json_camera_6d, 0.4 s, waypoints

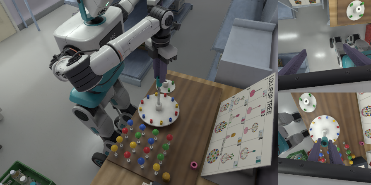R 85 -62 816, 6 68 73, 58 57 -58, 25. L 94 -384 1128, 6 68 73, -40 69 -61, 128. Base. Camera 823, -6 -68 -73
{"right": {"position": [0.085, -0.062, 0.816], "rotation": [0.815, -0.454, 0.361, 0.577, 0.572, -0.583], "gripper": 0.025}, "left": {"position": [0.094, -0.384, 1.128], "rotation": [0.917, 0.252, -0.311, -0.396, 0.686, -0.611], "gripper": 0.128}, "base": [0.000, 0.000, 0.000]}

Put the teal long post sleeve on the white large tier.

{"right": {"position": [0.088, -0.020, 0.859], "rotation": [0.815, -0.453, 0.361, 0.576, 0.572, -0.583], "gripper": 0.016}, "left": {"position": [0.093, -0.384, 1.128], "rotation": [0.917, 0.252, -0.310, -0.395, 0.686, -0.611], "gripper": 0.128}, "base": [0.000, 0.000, 0.000]}
